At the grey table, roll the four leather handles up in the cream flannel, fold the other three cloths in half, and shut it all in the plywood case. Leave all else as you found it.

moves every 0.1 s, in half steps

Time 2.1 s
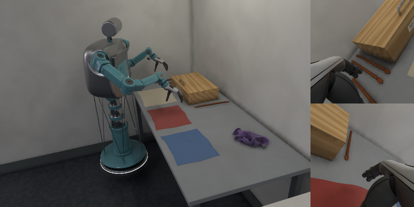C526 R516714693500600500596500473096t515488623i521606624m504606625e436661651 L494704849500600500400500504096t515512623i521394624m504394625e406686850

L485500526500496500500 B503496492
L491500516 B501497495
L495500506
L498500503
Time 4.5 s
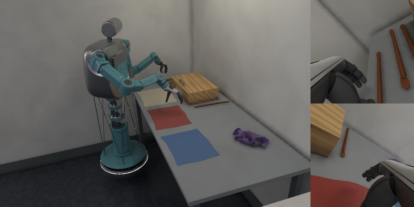C526 R515714689500600500596500471096t515488623i521606624m504606625e435661649 L502715857501600500437500422039t515480624i521426625m504425625e420697828

L511514508502466501500t500501500
L508514509502466501500
L508514509500466500500
L510512510500466500500
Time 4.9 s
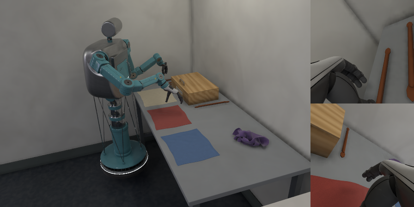C526 R515714689500600500596500471096t515488623i521606624m504606625e435661649 L504718859500600500459500409040t515480624i521426625m504426625e427698823

L510512510500466500500e531496496
L511514508500466500500e530494500
L510514510500466500500
L510512510500466500500
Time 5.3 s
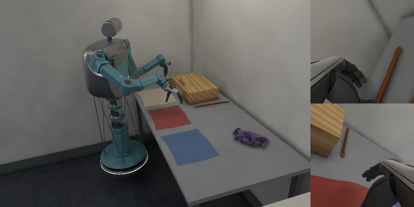C526 R515714689500600500596500471096t515488623i521606624m504606625e435661649 L506721861500600500483500401040t515480624i521426625m504426625e434697821

L510514510500468500500
L510514510502468501500
L508514509502466501500
L510514507500466500500
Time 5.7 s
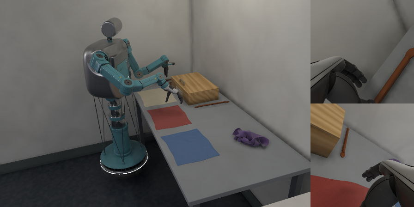C526 R515714689500600500596500471096t515488623i521606624m504606625e435661649 L508724863500600500508500400040t515480624i521426625m504426625e442695818

L510512507500468500500
L508510506500474500500
L505506506500484500500
L502504504500492500500
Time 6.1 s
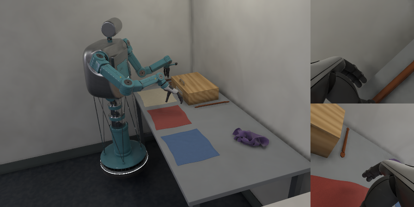C526 R515714689500600500596500471096t515488623i521606624m504606625e435661649 L509726864500600500527500404040t515480624i521426625m504426625e448693817

hold
hold
L504528495
L507554490
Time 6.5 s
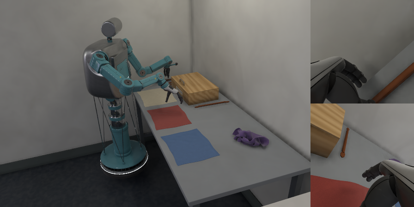C526 R515714689500600500596500471096t515488623i521606624m504606625e435661649 L510728864500600500528500404040t515480624i521426625m504426625e448693816

L506542492
L502514497
hold
hold
L500502500
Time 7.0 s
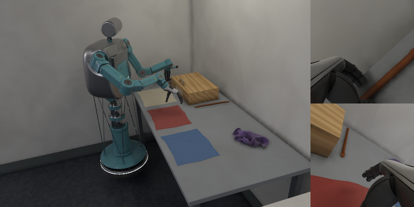C526 R515714689500600500596500471096t515488623i521606624m504606625e435661649 L511733863500600500528500404040t515480624i521426625m504426625e448693815

L500504500
L500506500
L500506500
L500506500
